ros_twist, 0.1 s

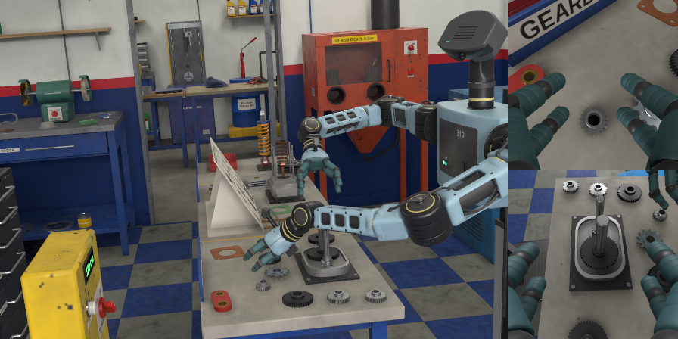R 402 -297 1005, 9 76 -64, 99 -11 0, 96, tips 19 -56 131, 19 56 131, -19 56 131, -19 -56 131. L 635 -96 886, 51 -55 -66, -73 -68 1, 49, tips 19 32 131, 19 -33 131, -19 -32 131, -19 32 131. Base. Camera 890 1454 1517, -16 -96 -24, -98 18 -7

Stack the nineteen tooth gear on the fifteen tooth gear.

right_twist: {linear: {x: -0.033, y: -0.150, z: -0.098}, angular: {x: 0.01, y: -0.02, z: -0.74}}
right_gripper: {position: 0.097}
right_thumb: {thumb_x: 0.000, thumb_y: 0.000, thumb_z: 0.000}
right_index: {index_x: 0.000, index_y: 0.000, index_z: 0.000}
right_middle: {middle_x: 0.000, middle_y: 0.000, middle_z: 0.000}
right_ring: {ring_x: 0.000, ring_y: 0.000, ring_z: 0.000}
left_twist: {linear: {x: 0.000, y: 0.000, z: 0.000}, angular: {x: 0.00, y: 0.03, z: 0.00}}
left_gripper: {position: 0.048}
left_thumb: {thumb_x: 0.000, thumb_y: 0.000, thumb_z: 0.000}
left_index: {index_x: 0.000, index_y: 0.000, index_z: 0.000}
left_middle: {middle_x: 0.000, middle_y: 0.000, middle_z: 0.000}
left_ring: {ring_x: 0.000, ring_y: 0.000, ring_z: 0.000}
cmd_vel: {linear: {x: 0.000, y: 0.000}, angular: {z: 0.00}}
